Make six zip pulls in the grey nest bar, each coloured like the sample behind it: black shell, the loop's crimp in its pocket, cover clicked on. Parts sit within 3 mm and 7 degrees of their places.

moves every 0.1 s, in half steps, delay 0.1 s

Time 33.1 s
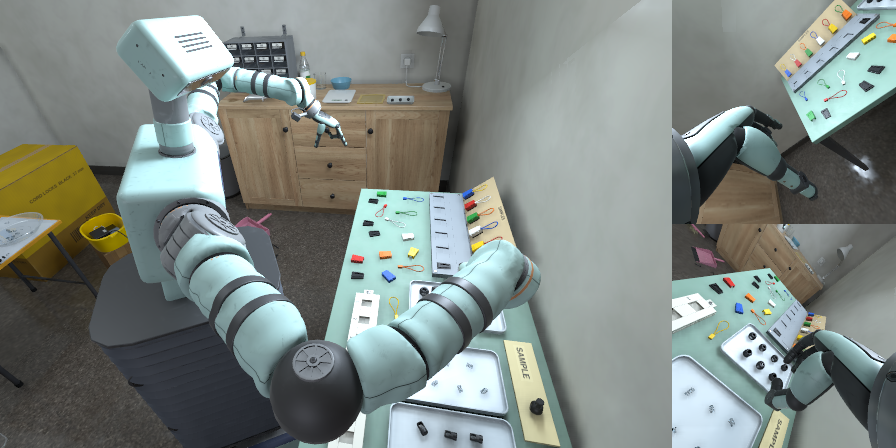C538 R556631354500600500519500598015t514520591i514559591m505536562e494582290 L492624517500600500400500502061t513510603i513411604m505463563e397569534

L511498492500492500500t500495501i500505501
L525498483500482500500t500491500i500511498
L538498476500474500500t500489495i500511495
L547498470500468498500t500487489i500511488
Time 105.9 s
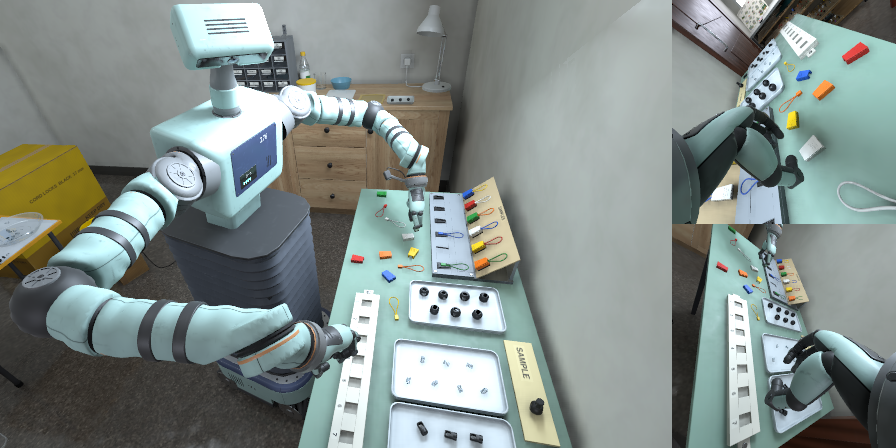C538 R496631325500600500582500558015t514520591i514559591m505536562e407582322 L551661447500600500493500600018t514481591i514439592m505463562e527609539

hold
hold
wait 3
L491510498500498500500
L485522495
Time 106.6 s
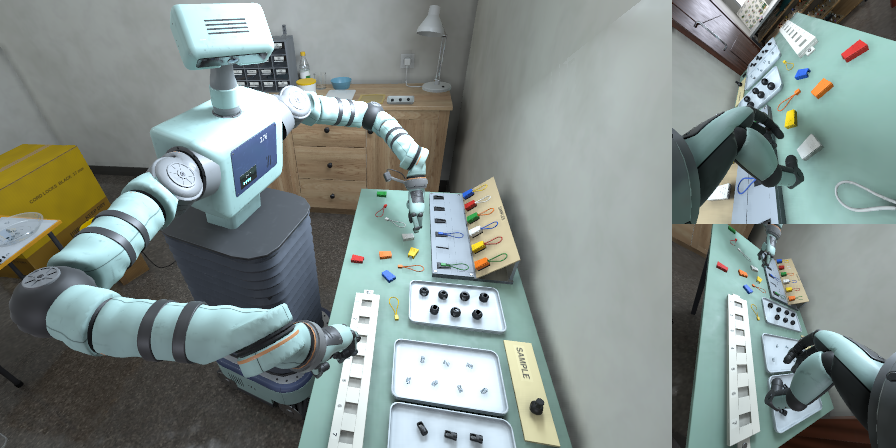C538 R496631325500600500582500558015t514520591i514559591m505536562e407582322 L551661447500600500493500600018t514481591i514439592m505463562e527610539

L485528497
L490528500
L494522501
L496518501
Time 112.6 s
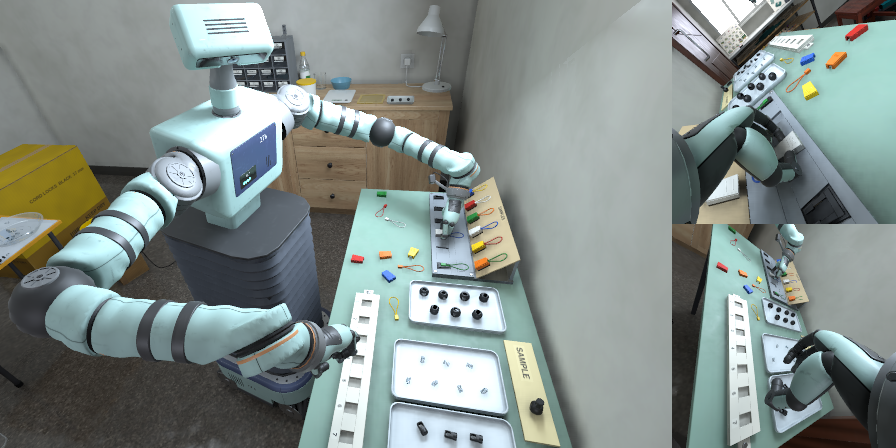C538 R496631325501600500582500558015t514520591i514559591m505536562e407582322 L572667444484599502521501598009t515476590i515448592m505462553e534614514

Lt499500500i500501500
Lt500501500i500499500
Lt500502500i500498500
Lt500503500i500498500
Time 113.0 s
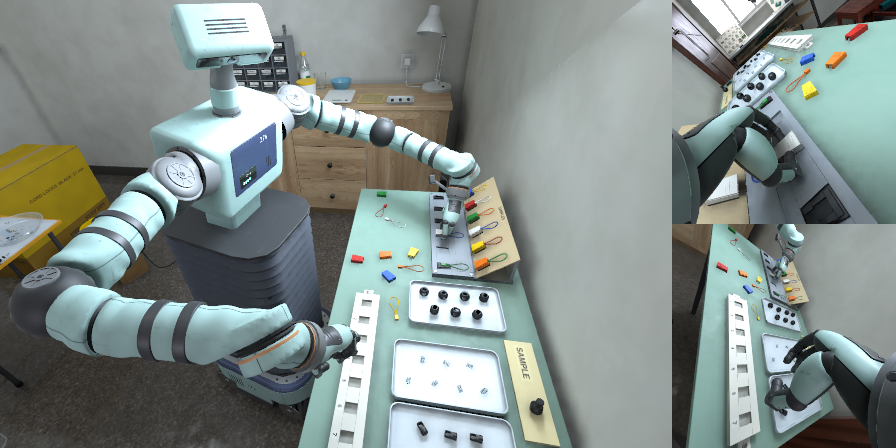C538 R496631325500600500582500558015t514520591i514559591m505536562e407582322 L572668444484599502521501598010t515477591i515447592m505462553e534614514

Lt500503500i500497500
Lt499505500i499494499m500501503
Lt499502500i499495499m500501506
Lm500501506
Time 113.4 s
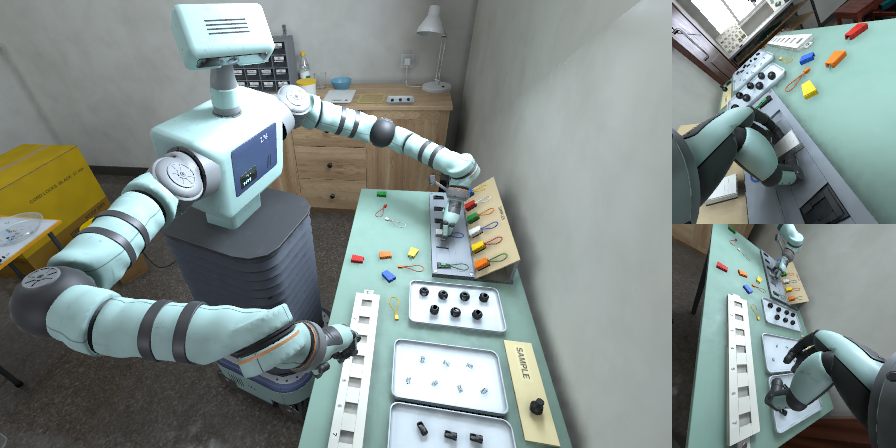C538 R496631325500600500582500558015t514520591i514559591m505536562e407582322 L572668444484599503521501598015t515481590i514443592m505463554e534614514

Lm500500505
L498490502m500500504
L498476500i500501500
L498474500
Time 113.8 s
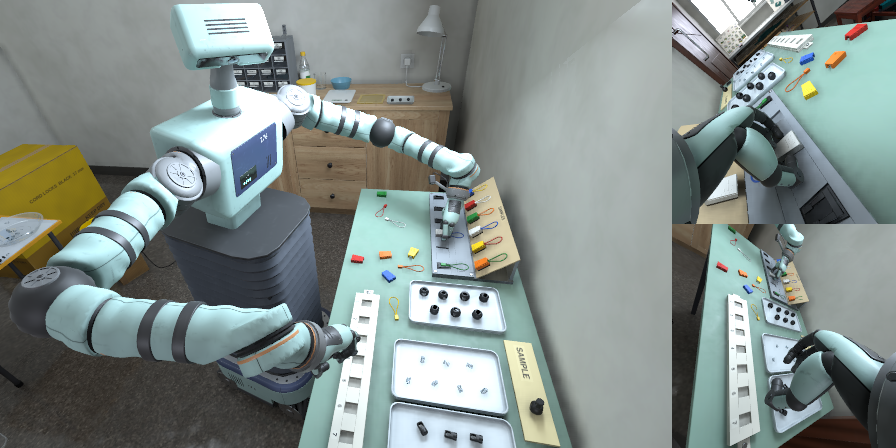C538 R496631325500600500582500558015t514520591i514559591m505536562e407582322 L572667444484599503521501598017t514481590i514440591m505463561e534614514

L498484502
hold
hold
hold
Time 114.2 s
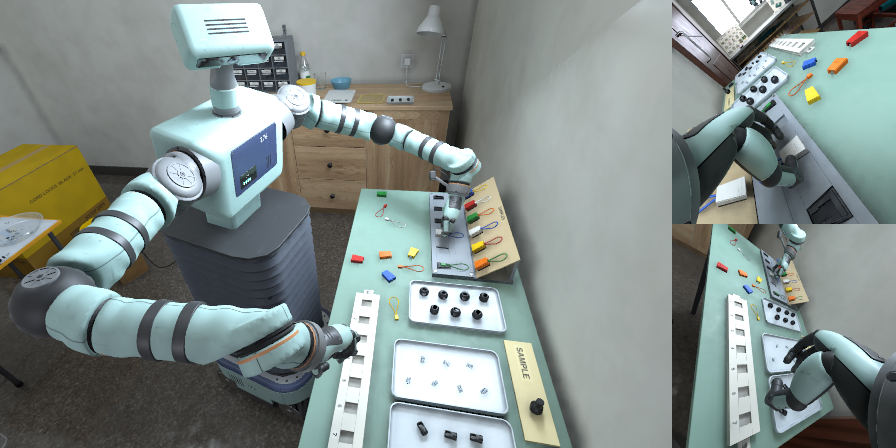C538 R496631325500600500582500558015t514520591i514559591m505536562e407582322 L572664444484599503521501598017t514481590i514441591m505464562e534612515

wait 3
L500496502t501495500i501504500
hold
L500498502i500504500
Lt500498500i500504501
Lt500498500i500504501
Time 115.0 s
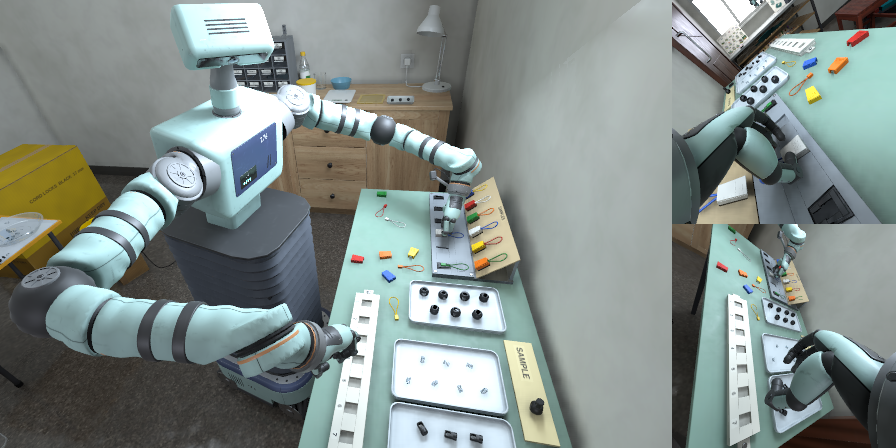C538 R496631325500600500582500558015t514520591i514559591m505536562e407582322 L573664444484599503521501598011t515477591i515444591m505464562e534612514

Lt500498500i501505500
Lt500497500i501506500
Lt500497500i501505500
Lt500497500i500505500
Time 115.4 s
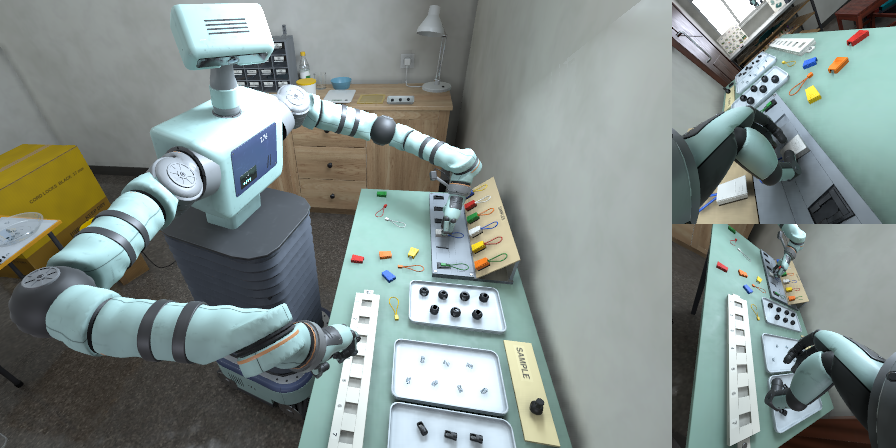C538 R496631325500600500582500558015t514520591i514559591m505536562e407582322 L573664444484599503521501598005t515474591i515450592m505464562e534612514

Lt500497500i500505500
L498498502t500497500i500505499
L498500502t500496500
L496504503t500496500
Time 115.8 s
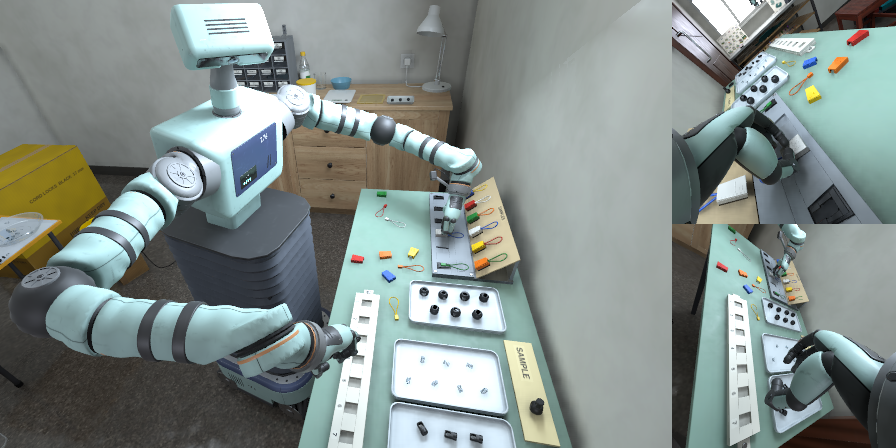C538 R496631325500600500582500558015t514520591i514559591m505536562e407582322 L573664444484599503521501598000t515471591i516456592m505464562e534612514

L498506502t500495500i500501500
L498512502t500495500
L498522500
L498532502t500498499i501504498
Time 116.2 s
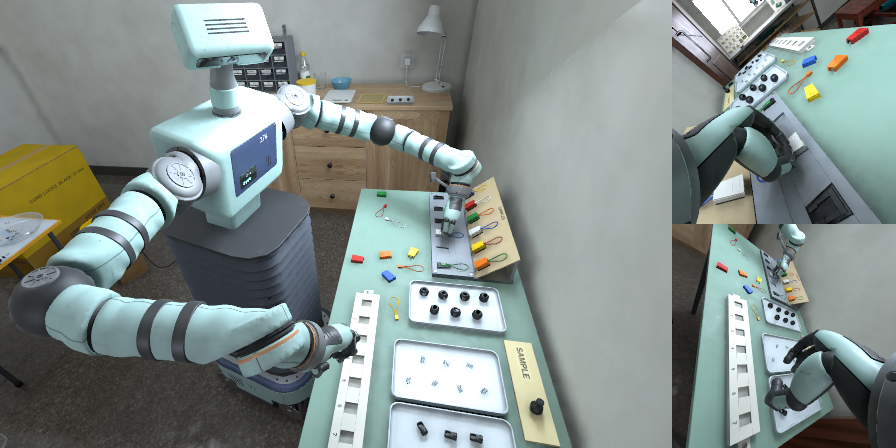C538 R496631325501600500582500558015t514520591i514559591m505536562e407582322 L573665444484599502521501598000t515466590i516457591m505464562e534613514

L496542503t502488493i503513492m500500498
L498540502502500502500t503480486i504519485m500500497
Lt504477485i505520484
Li505520485m500500497
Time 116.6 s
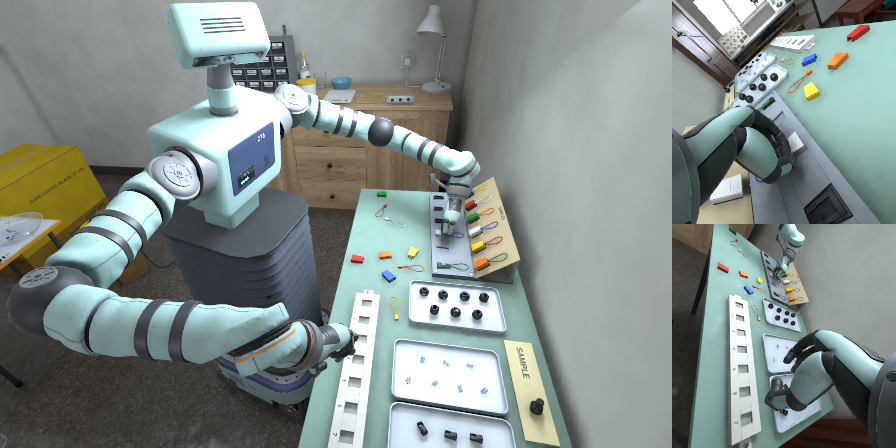C538 R495631325501600500582499558015t514520591i514559591m505536562e407582322 L573666444485599502520501598000t515467588i517458588m505463560e534614512

hold
L497534505t504477486i505519486m500500498
L497516505t502485492i502512492m500501500
L496492503t500500501i499495501m500500502
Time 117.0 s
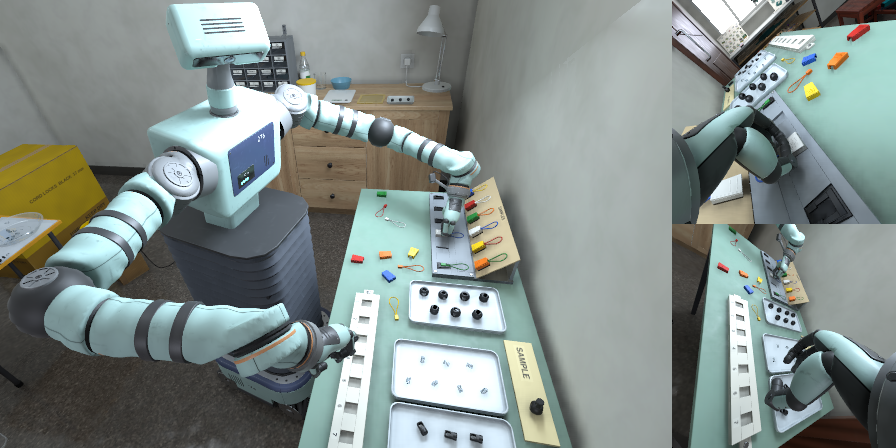C538 R495631325501600500582499558015t514520591i514559591m505536562e407583322 L573666444485599502520501598000t515467588i517458589m505463557e534614512

L496456501500498500500t499512502i497483503m500499503e507474523
L487422498497494496500t499515502i497482502m500499503
L453428489497492494500t499513502m500500502
L422454476498490492500m500500502
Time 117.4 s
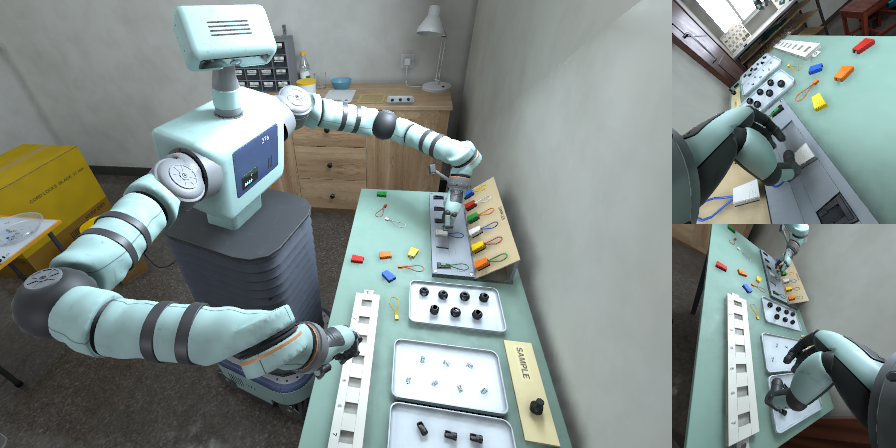C538 R497631324500600500582500558015t514520591i514559591m505536562e407582322 L571656443486599502517500599012t514478590i514443591m505463561e535609518

L411478470498488492500
L408492467498488492500t500501500m500500501
L408498465499488494500
L408500465499490494500
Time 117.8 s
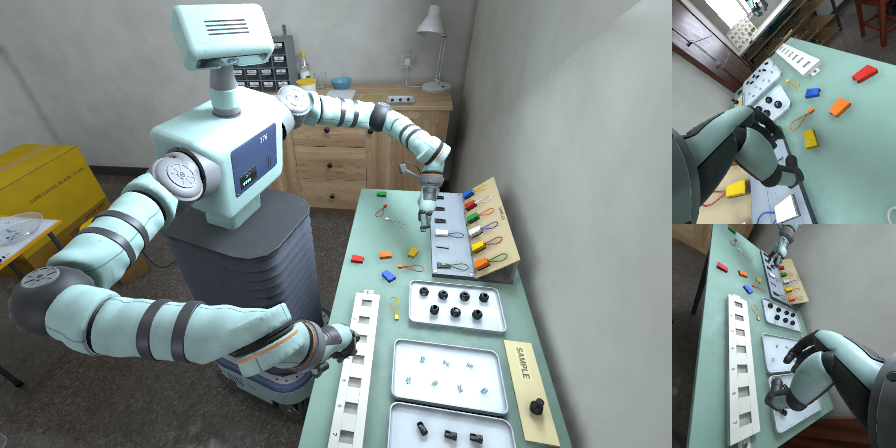C538 R496631325500600500582500558015t514520591i514559591m505536562e407582322 L552652436493600501508500600017t514481591i514440591m505463562e533606527

L412504468499490494500
L424512474499490494500
L446524482499492494500
L469532490499494496500
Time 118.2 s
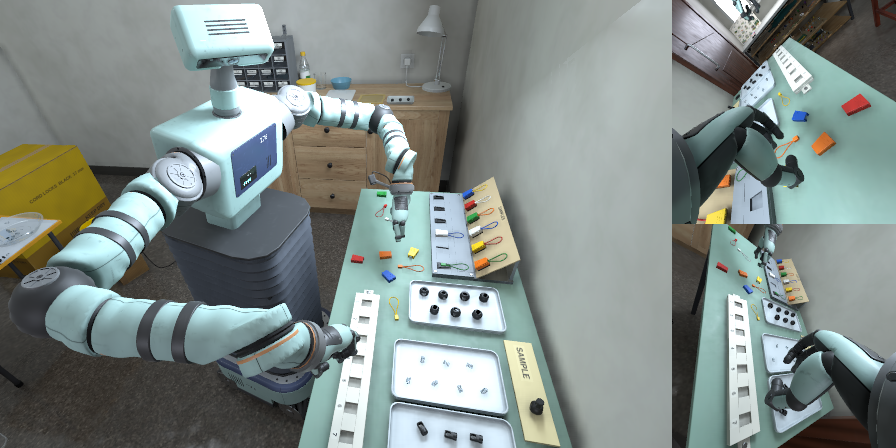C538 R496631325501600500582500558015t514520591i514559591m505536562e407582322 L534655430498600500501500600017t514481591i514440591m505463562e533608526

L485532497500496498500
L496524501
L498512502
hold
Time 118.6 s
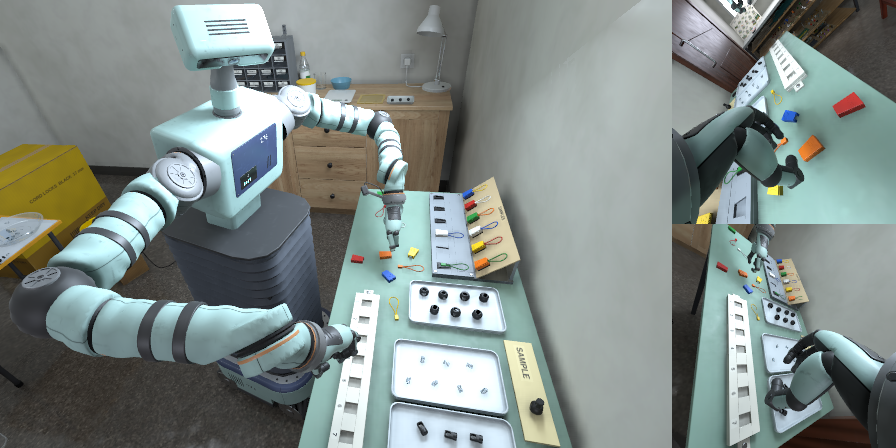C538 R496631325500600500582500558015t514520591i514559591m505536562e407582322 L532661428500600500498500600017t514481591i514440591m505463562e532613525

hold
hold
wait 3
L492510502
L485524499
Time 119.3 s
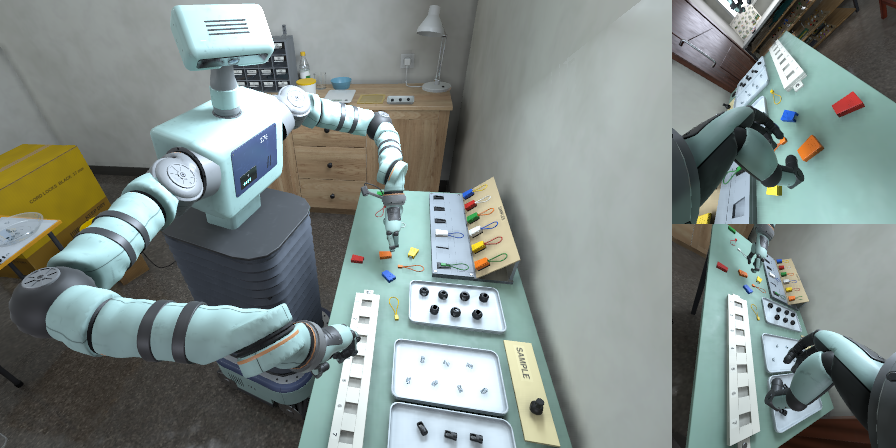C538 R496631325500600500582500558015t514520591i514559591m505536562e407582322 L532661428500600500498500600017t514481591i514440591m505463562e532613525

L485530499
L490528500
L494524501
L498520502
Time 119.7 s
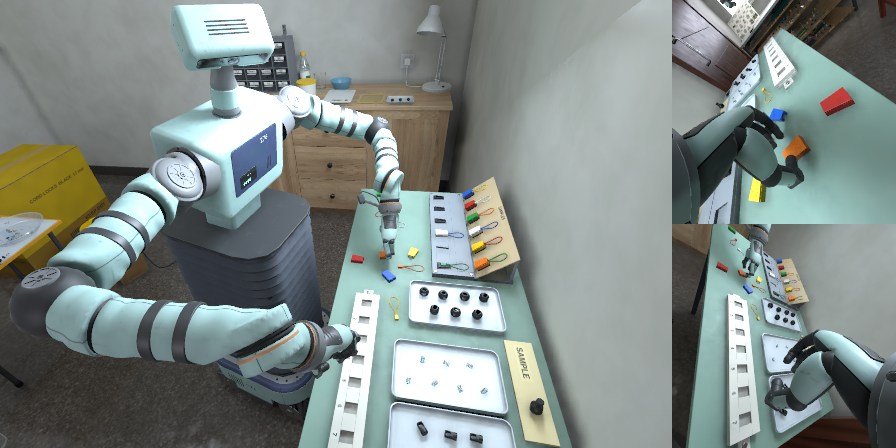C538 R496631325500600500582500558015t514520591i514559591m505536562e407582322 L529668428500600500498500600017t514481591i514440591m505463562e530617524

L500512502
L498506502
L498504502
hold
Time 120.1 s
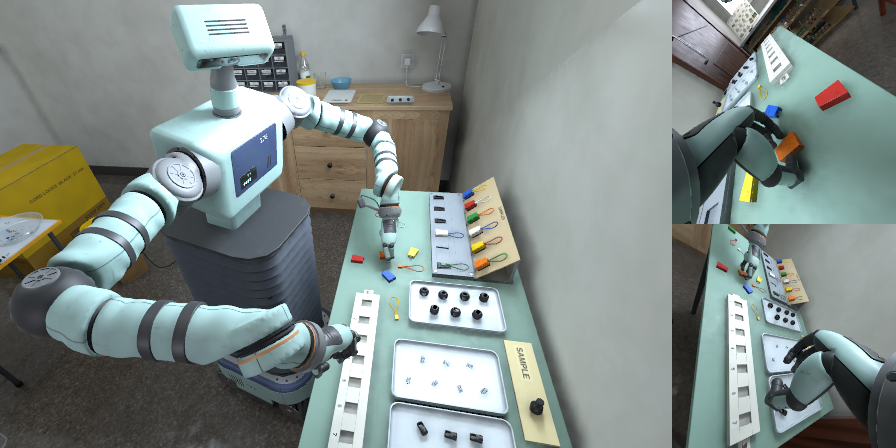C538 R496631325500600500582500558015t514520591i514559591m505536562e407582322 L529671428500600500498500600017t514481591i514440591m505463562e529619524

hold
hold
Lt501495500i501505500
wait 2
Li500505501
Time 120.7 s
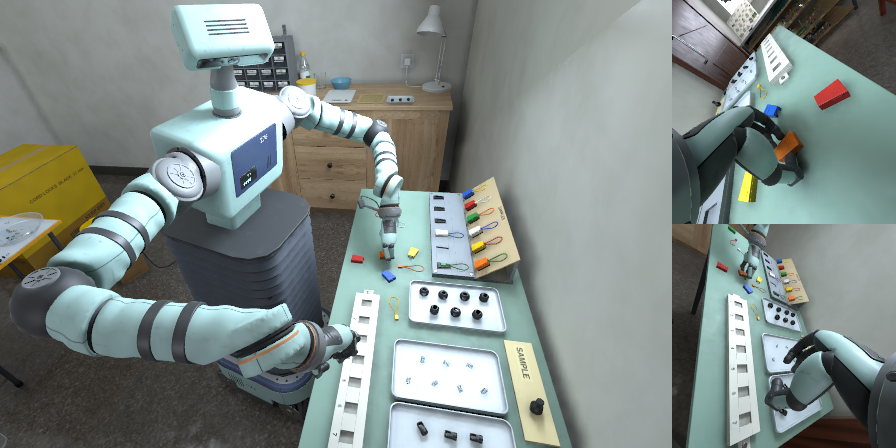C538 R496631325500600500582500558015t514520591i514559591m505536562e407582322 L529671428500600500498500600012t514478591i515444591m505463562e529620524

Lt500498500
Lt499501499i500501499
Lt500497498i501504497m500500498
Lt500492496i501508495m500500497
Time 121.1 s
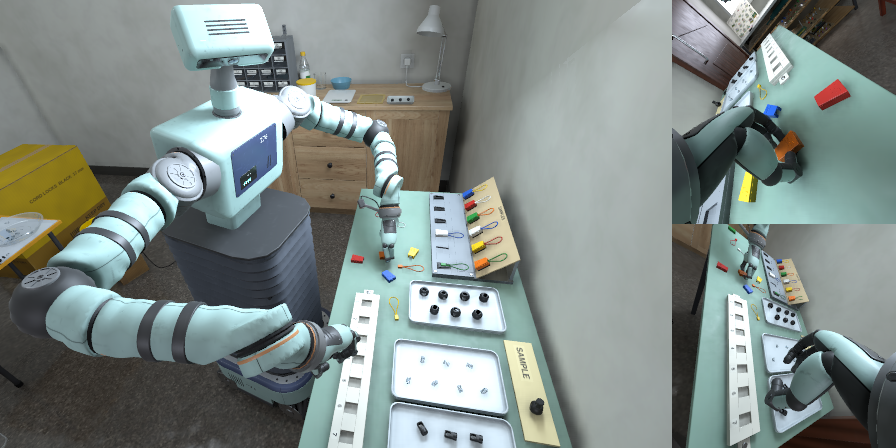C538 R496631325500600500582500558015t514520591i514559591m505536562e407582322 L529671428500600500498500600010t515477591i515446592m505463562e529619524

Lt501491496i502508496
Lt501489496i502510496m500500497
hold
Lm500500497
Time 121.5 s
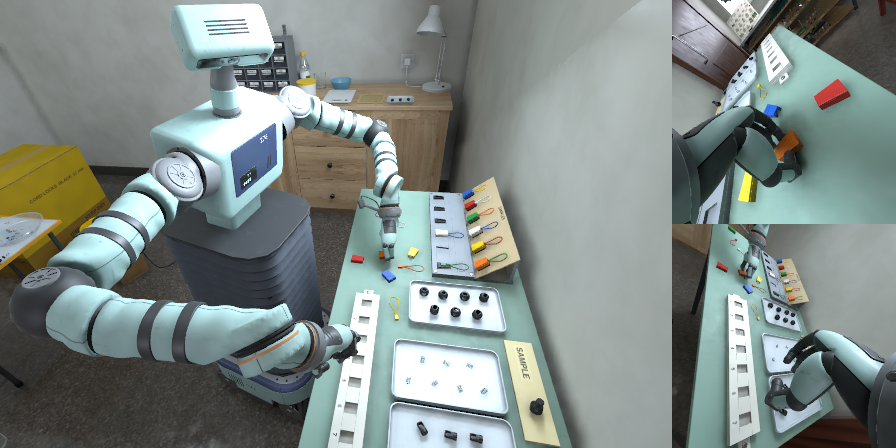C538 R496631325500600500582500558015t514520591i514559591m505536562e407582322 L529671428500600500498500600008t515476590i515447591m505463559e529619524

hold
L498482502
L498458502m500500498
L504434499500502500500
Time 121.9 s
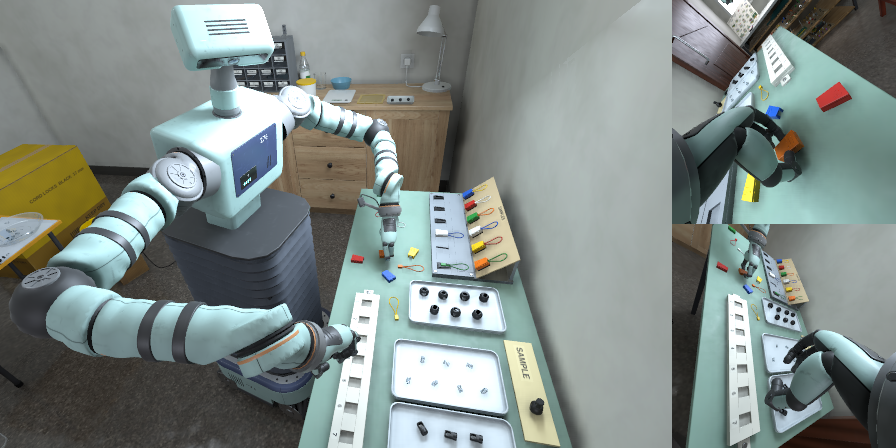C538 R496631325500600500582500558015t514520591i514559591m505536562e407582322 L529669428499600500498500600008t515476590i515447591m505463556e529619524

L515414495499506504500
L540422484499508506500m500499498
L574454471500510508500
L594480461500512510500
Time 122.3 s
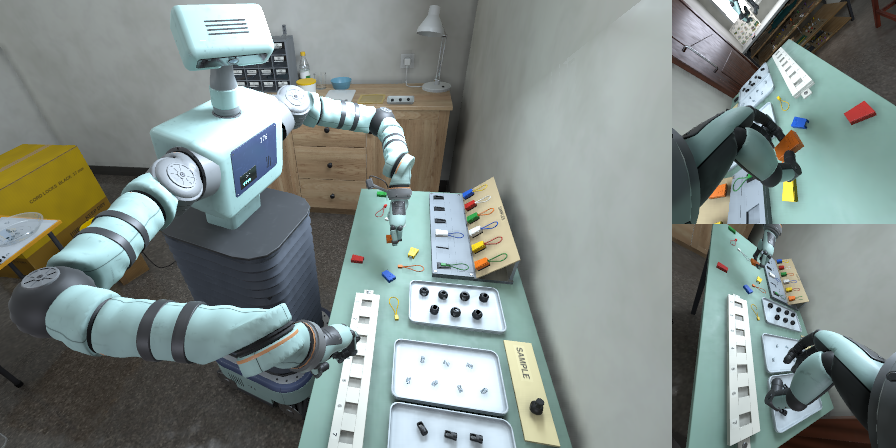C538 R496631325501600500582500558015t514520591i514559591m505536562e407582322 L536654425497600500503500600008t515476590i515447591m505463554e534609523

L604492459500512510500
L602498460500510508500
L595504463499510506500
L577514469499510506500
